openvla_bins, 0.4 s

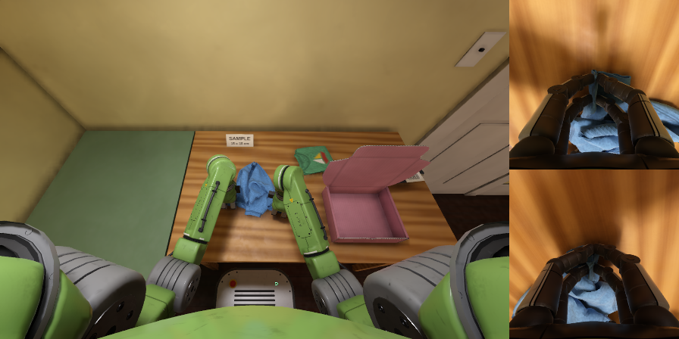R 100 163 773, 0 54 84, -28 81 -52, 0, tips 18 -5 147, 18 4 147, -18 4 147, -18 -12 146. L -101 136 790, 0 54 84, 0 -84 54, 0, tips 19 10 147, 18 -6 148, -18 -8 148, -18 8 147. Base. Head 0 57. Camera 755, 0 -54 -84

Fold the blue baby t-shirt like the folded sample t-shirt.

129 112 115 129 120 118 1 128 128 128 128 128 128 128 128 128 128 128 128 122 117 111 128 128 128 0 128 128 128 128 128 128 128 128 128 128 128 128 128 128 128 128 128
